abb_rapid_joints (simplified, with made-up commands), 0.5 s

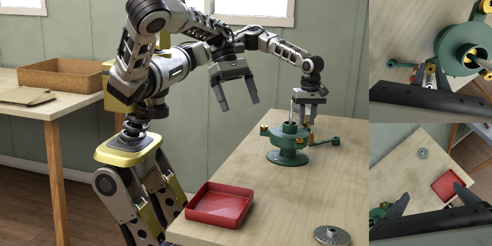R joints 149 32 -117 128 106 -82 -68, 366 -152 1092, 44 -25 -86, -50 -87 0, 110. L joints 110 43 -121 82 107 -76 147, 513 276 923, 0 0 -100, -91 -41 0, 27. Torso joints 375. Base. Camera 637 -1287 1425, -34 88 -32, 93 36 0
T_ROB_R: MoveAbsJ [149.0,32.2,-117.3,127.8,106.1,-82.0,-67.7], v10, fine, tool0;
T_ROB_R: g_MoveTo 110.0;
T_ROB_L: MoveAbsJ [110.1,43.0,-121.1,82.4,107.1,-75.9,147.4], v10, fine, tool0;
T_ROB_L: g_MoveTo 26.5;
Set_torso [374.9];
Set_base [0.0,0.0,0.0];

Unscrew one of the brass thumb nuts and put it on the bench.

T_ROB_R: MoveAbsJ [149.1,32.2,-117.2,127.7,106.2,-82.1,-67.8], v10, fine, tool0;
T_ROB_L: MoveAbsJ [115.2,50.3,-121.0,93.0,105.3,-78.6,125.9], v100, fine, tool0;
T_ROB_L: g_MoveTo 13.9;
Set_torso [374.0];
Set_base [-0.1,0.0,0.0];
